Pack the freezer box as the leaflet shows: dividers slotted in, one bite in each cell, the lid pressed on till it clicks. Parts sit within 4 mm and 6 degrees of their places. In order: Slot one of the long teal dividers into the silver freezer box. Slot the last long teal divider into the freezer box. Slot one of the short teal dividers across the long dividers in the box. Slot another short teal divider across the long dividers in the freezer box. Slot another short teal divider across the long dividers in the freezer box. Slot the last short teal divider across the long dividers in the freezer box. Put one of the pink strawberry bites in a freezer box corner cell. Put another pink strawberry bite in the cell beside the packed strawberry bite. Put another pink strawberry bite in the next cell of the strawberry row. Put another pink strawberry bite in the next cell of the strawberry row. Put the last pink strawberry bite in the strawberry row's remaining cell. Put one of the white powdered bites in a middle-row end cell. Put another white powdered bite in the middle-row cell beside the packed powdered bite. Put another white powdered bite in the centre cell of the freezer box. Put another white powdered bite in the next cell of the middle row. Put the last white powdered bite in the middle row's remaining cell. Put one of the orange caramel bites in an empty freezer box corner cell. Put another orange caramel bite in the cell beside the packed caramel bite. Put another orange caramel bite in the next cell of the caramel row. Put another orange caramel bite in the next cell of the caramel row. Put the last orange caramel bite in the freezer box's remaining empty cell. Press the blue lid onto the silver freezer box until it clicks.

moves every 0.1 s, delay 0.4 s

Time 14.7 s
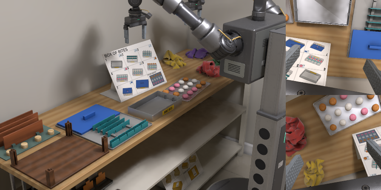C524 R578648848500600500427500432110e640575834 L492648757500600500427500431110e521575701

B500500483
B500500483
B499500482
B499500483
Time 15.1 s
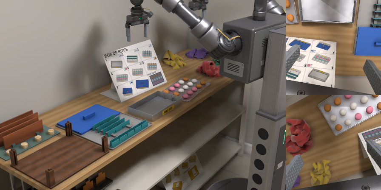C524 R585648851500600500424500435110e646575835 L495648765500600500424500435110e521575707

B499500483
B499500484
B499500484
B500500485
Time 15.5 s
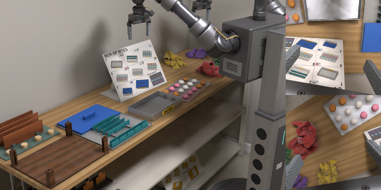C524 R592648855500600500420500439110e652575835 L497649773500600500420500439110e520575714

B500500486
B499500487
B499500488
B500500489
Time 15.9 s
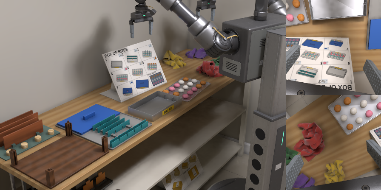C524 R599648857500600500418500443110e658575834 L500648780500600500418500443110e520575720

B500500491
B499500492
B500500494
B500500496
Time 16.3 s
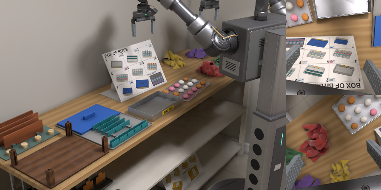C524 R604648859500600500415500447110e663575834 L503648786500600500415500447110e521575725

B500500498
hold
B500500499
B500500498
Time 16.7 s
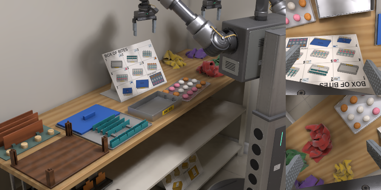C524 R607648860500600500414500449110e666575833 L504648789500600500414500448110e521575728

B500500497
B500500497
B500500496
B499500494
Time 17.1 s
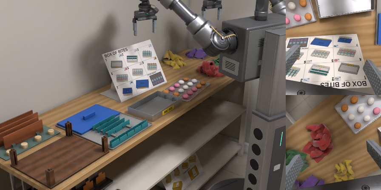C524 R608648860500600500414500449110e666575833 L505648790500600500414500449110e521575729

B499500493
B500500493
B500500493
B500500492
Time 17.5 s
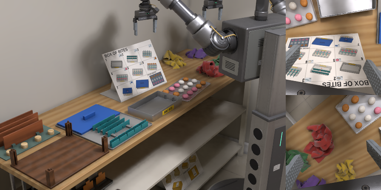C524 R610648861500600500413500450110e667575833 L506648792500600500414500450110e521575730

B500500491
B499500491
B499500492
B500500492
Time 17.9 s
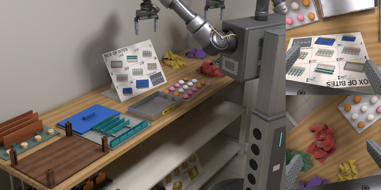C524 R613648861500600500412500452110e670575832 L507648795500600500412500452110e521575733

B499500491
B498500490
B498500488
B497500487
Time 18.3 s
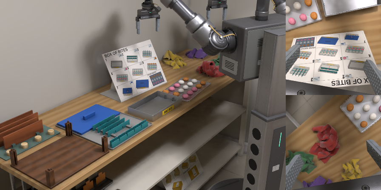C524 R616648862500600500411500454110e672575832 L509648798500600500411500454110e522575736

B497500487
B496500487
B496500486
B495500485
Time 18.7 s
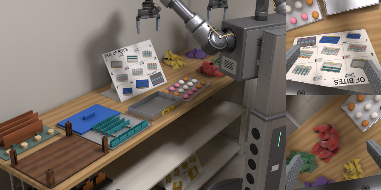C524 R618648863500600500411500455110e674575832 L510648800500600500411500455110e522575738

hold
hold
hold
hold
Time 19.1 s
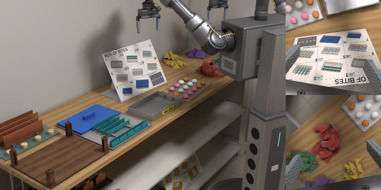C524 R618648864500600500411500455110e674575832 L510648801500600500411500455110e521575739

hold
L499514492500503500460 B500500500
L498529483500506500460
L496540476500509500460
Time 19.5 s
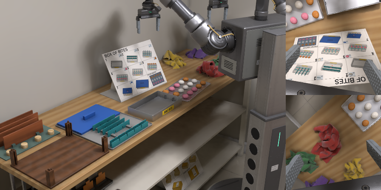C524 R618648863500600500411500455110e674575832 L510648801500600500411500455110e521575739

L495546472500510500500
R501500500 L496550473500511500460
L497551475500512500460
L496549474500512500460
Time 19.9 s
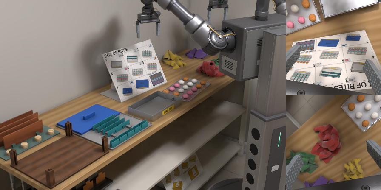C524 R618648863500600500411500455110e674575832 L509656796500600500408500460102e518578735

L496550471500511500468e475539477
L495549469500511500500e476542476
L494548467500511500500e481539475
R499500500 L493546465500511499500e484539471
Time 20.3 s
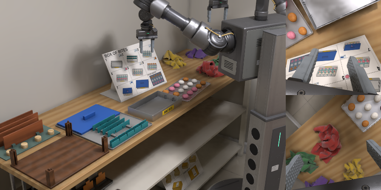C524 R618648863500600500411500455110e674575832 L507677785500600500403500476044e507589726

R499500500 L493544462500510500500e486538466
L493540460500510500500e489538462
L493538457500511500500e493537459
L492535454500511500500e497538455
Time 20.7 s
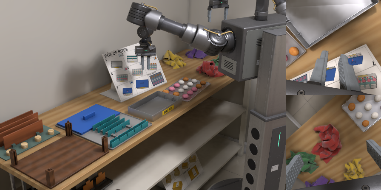C524 R618648863500600500411500455110e674575832 L505697772500600500400500492019e498605717

L492531451500511500500e501536448
R500500500 L492527450500511500500e506532447
L492524449500511501500e511530446
L491520447500511501500e517528445
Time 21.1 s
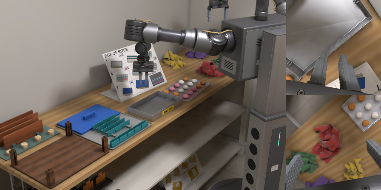C524 R618648863500600500410500455110e674575832 L502714756500600500400500508019e493621703

Re499499500 L491517446500511500500e521523445
L490513444500511500500e524515447
L490510443499511501500e526503450
L490507444500511501500e527495455
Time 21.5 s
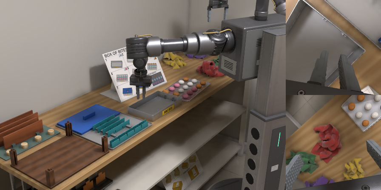C524 R618648863500600500410500456110e674575832 L499725735500600500403500523019e496635681

L490505444500511500500e527488460
L490503444500511500500e527487463
L490502443500511501500e530490466
L491502444500511501500e530495470
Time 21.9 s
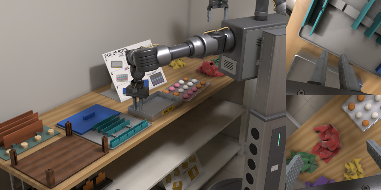C524 R618648863500600500410500455110e674575832 L494730712500600500408500539019e506641659

L491504448500510500500
R501500500 L493509459499508500500
L494511473
L497508487500502500500
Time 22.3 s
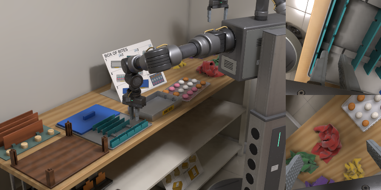C524 R618648863500600500411500455110e674575832 L490732688500600500415500553019e518637643

hold
L501500500
hold
hold
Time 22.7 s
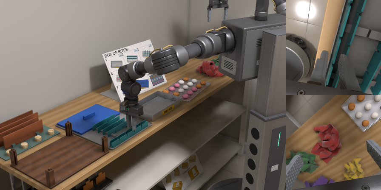C524 R618648863500600500411500455110e674575832 L488735673500600500420500560019e525635636

hold
hold
L501500501
hold
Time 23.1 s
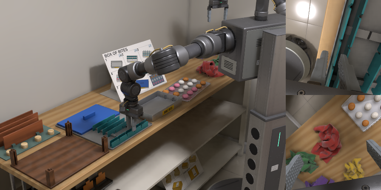C524 R618648863500600500411500455110e674575832 L488736672500600500420500561019e525635636

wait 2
L496507501
L493514501500501501500
L494517501
L498515501
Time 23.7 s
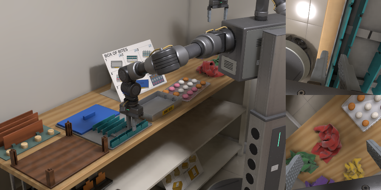C524 R618648863500600500411500455110e674575832 L488736673500600500420500561019e525635636

L500510501
hold
hold
L500500500
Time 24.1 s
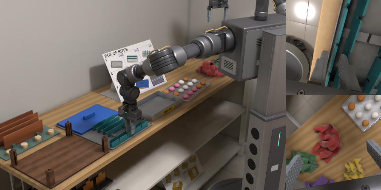C524 R618648863500600500411500455110e674575832 L486741673500600500421500561019e523637638

hold
L500500500500500500481
hold
hold
hold
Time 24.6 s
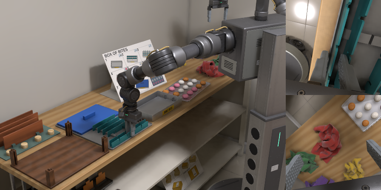C524 R618648863500600500411500455110e674575832 L486743673500600500421500561019e522637638

L500491500e503502496
L500476500
L505466509
L513464523
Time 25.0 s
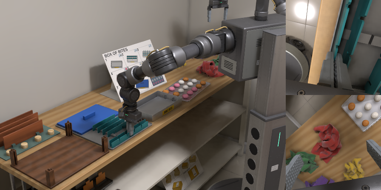C524 R618648863500600500411500455110e674575832 L486743673500600500421500561002e522637639

L519473538e491488509
L524484548e481490519
L526494553e474493527
L526499553500500499500e471498532
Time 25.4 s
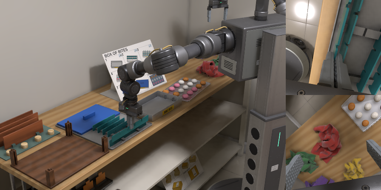C524 R618648863500600500411500455110e674575832 L487733675499600500421499561002e525636636

L527500553e470506536
L527500552500500500500
L526499552
L526500552499500500500
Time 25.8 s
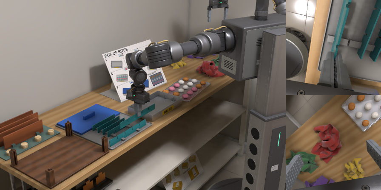C524 R618648863500600500411500455110e674575832 L497727695499600500421499561002e518632642

L526500552
L526501552
L526501552e479513567
L526503551e484507571
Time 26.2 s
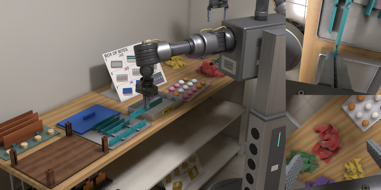C524 R618648863500600500411500455110e674575832 L507727717499600499421499561002e506635659

L522506544499500501500e488501564
L516511532e494499550
L510510519500500500500e498499530
L504505507
